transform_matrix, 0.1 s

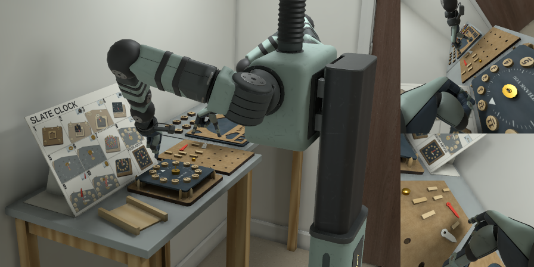R 470 -341 59, 0 0 -100, 98 17 0, 60, tips 13 -10 103, 13 88 104, 6 37 62, -8 33 56. L 476 -23 85, 1 0 -100, -34 94 -1, 0, tips 18 -37 67, 14 -41 104, 5 -36 62, -8 -34 55. Base. Camera -424 1337 741, 45 -83 -34, -88 -48 0
right matrix: -0.174 0.985 -0.005 0.470 0.985 0.174 0.000 -0.341 0.001 -0.005 -1.000 0.059; gripper: 0.060; thumb: 0.013 -0.010 0.103; index: 0.013 0.088 0.104; middle: 0.006 0.037 0.062; ring: -0.008 0.033 0.056
left matrix: -0.941 -0.339 0.015 0.476 -0.339 0.941 -0.001 -0.023 -0.014 -0.006 -1.000 0.085; gripper: 0.000; thumb: 0.018 -0.037 0.067; index: 0.014 -0.041 0.104; middle: 0.005 -0.036 0.062; ring: -0.008 -0.034 0.055
base: 0.000 0.000 0.000

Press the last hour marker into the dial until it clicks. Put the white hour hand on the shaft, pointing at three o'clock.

right matrix: -0.200 0.980 -0.006 0.468 0.980 0.200 0.001 -0.333 0.002 -0.006 -1.000 0.058; gripper: 0.056; thumb: 0.012 -0.006 0.104; index: 0.013 0.087 0.104; middle: 0.005 0.036 0.063
left matrix: -0.938 -0.347 0.006 0.476 -0.347 0.938 -0.004 -0.023 -0.004 -0.006 -1.000 0.085; ring: -0.008 -0.034 0.056
